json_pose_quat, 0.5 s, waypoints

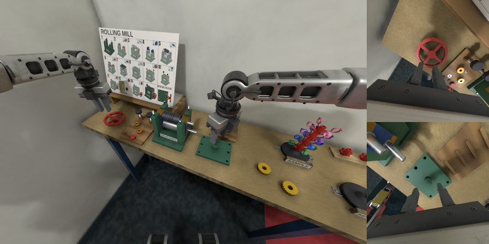R 413 -136 929, 0 0 -100, 59 -81 0, 46. L 575 356 941, 0 0 -100, 0 -100 0, 24. Base. Camera 122 -1 1291, 72 -1 -70, -1 -100 0
{"right": {"position": [0.413, -0.136, 0.929], "rotation": [0.001, -0.951, -0.310, 0.000], "gripper": 0.046}, "left": {"position": [0.575, 0.356, 0.941], "rotation": [0.002, 1.000, -0.002, -0.001], "gripper": 0.024}, "base": [0.000, 0.000, 0.000]}

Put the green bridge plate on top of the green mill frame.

{"right": {"position": [0.413, -0.136, 0.868], "rotation": [0.001, -0.945, -0.328, -0.001]}}
